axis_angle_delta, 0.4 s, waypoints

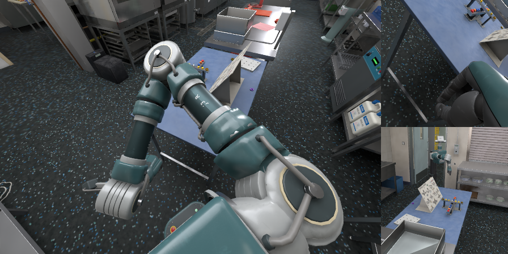R 320 -1 143, 2 -1 -100, 77 -64 2, 0, tips 15 40 123, 17 51 125, 6 44 68, -10 42 61, -22 40 54. Base. Head -35 54. Camera 112 -45 648, 48 -33 -81, -57 -82 0

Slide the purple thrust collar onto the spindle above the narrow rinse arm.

position: 0.0 0.0 0.0; thumb: 0.1 0.3 -0.1; index: 0.1 -0.4 -0.1; middle: 0.0 0.0 -0.1; ring: 0.0 0.0 0.0; little: 0.0 0.0 0.0
base: -1.7 -3.2 3.3
